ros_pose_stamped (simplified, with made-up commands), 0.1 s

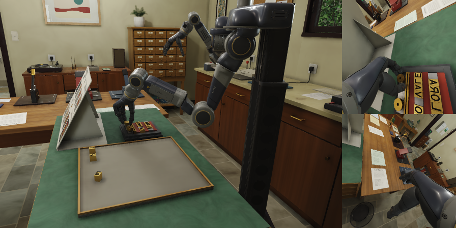R 340 -401 312, 0 0 -100, 97 -26 0, 96, tips 15 -12 123, 21 106 124, 4 106 125, -13 107 122, -28 104 102. L 534 102 50, -5 4 -100, -79 61 7, 30, tips 14 -24 124, 23 -69 126, 7 -69 126, -10 -42 57, -22 -41 52. Base. Camera 297 1156 446, 3 -95 -32, -100 -4 2
right_pose: {position: {x: 0.3398, y: -0.4011, z: 0.3118}, orientation: {x: 0.792, y: 0.610, z: -0.003, w: 0.001}}
right_gripper: {position: 0.0960}
right_thumb: {thumb_x: 0.0150, thumb_y: -0.0121, thumb_z: 0.1231}
right_index: {index_x: 0.0211, index_y: 0.1057, index_z: 0.1242}
right_middle: {middle_x: 0.0039, middle_y: 0.1063, middle_z: 0.1253}
right_ring: {ring_x: -0.0126, ring_y: 0.1067, ring_z: 0.1216}
right_little: {little_x: -0.0282, little_y: 0.1044, little_z: 0.1022}
left_pose: {position: {x: 0.5343, y: 0.1025, z: 0.0498}, orientation: {x: 0.443, y: -0.896, z: -0.029, w: 0.016}}
left_gripper: {position: 0.0300}
left_thumb: {thumb_x: 0.0143, thumb_y: -0.0239, thumb_z: 0.1242}
left_index: {index_x: 0.0233, index_y: -0.0685, index_z: 0.1256}
left_middle: {middle_x: 0.0066, middle_y: -0.0692, middle_z: 0.1257}
left_ring: {ring_x: -0.0103, ring_y: -0.0424, ring_z: 0.0565}
left_little: {little_x: -0.0219, little_y: -0.0413, little_z: 0.0516}
base: {forward: 0.0000, left: 0.0000, turn_left: 0.000}

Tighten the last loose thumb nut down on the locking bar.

right_pose: {position: {x: 0.3399, y: -0.4012, z: 0.3117}, orientation: {x: 0.792, y: 0.610, z: -0.003, w: 0.001}}
right_thumb: {thumb_x: 0.0149, thumb_y: -0.0120, thumb_z: 0.1231}
left_pose: {position: {x: 0.5346, y: 0.1022, z: 0.0503}, orientation: {x: 0.599, y: -0.800, z: -0.026, w: 0.021}}
left_gripper: {position: 0.0362}
left_thumb: {thumb_x: 0.0154, thumb_y: -0.0219, thumb_z: 0.1242}
left_index: {index_x: 0.0232, index_y: -0.0732, index_z: 0.1256}
left_middle: {middle_x: 0.0065, middle_y: -0.0729, middle_z: 0.1257}
left_ring: {ring_x: -0.0103, ring_y: -0.0404, ring_z: 0.0635}
left_little: {little_x: -0.0209, little_y: -0.0393, little_z: 0.0576}
base: {forward: -0.0001, left: 0.0001, turn_left: 0.000}
